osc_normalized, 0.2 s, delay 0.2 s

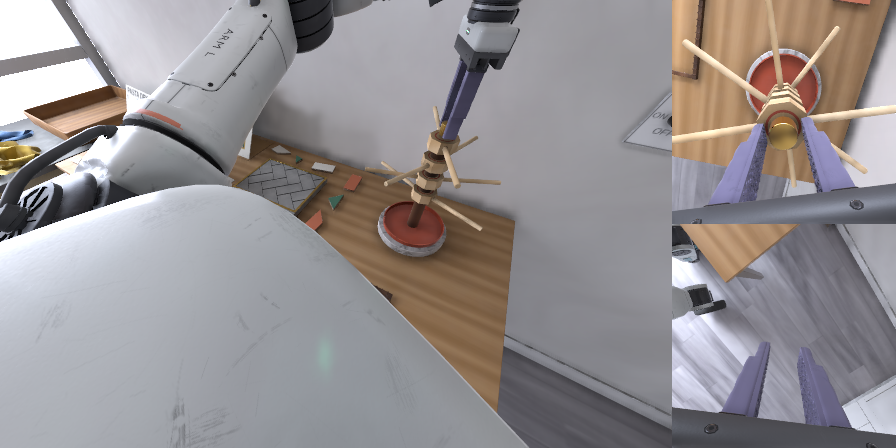R 470 -234 363, 0 0 -100, 93 -37 0, 32. L 582 290 332, 0 0 -100, 72 69 0, 40. Base. Head 53 49. Camera 117 62 557, 40 53 -75, 80 -61 0

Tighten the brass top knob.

[0.000, 0.000, 0.000, 0.000, 0.000, 0.000, 0.51, 0.000, 0.000, 0.000, 0.004, -0.002, 0.006, 1.00, 0.000, 0.000, 0.000, 0.000, 0.000]
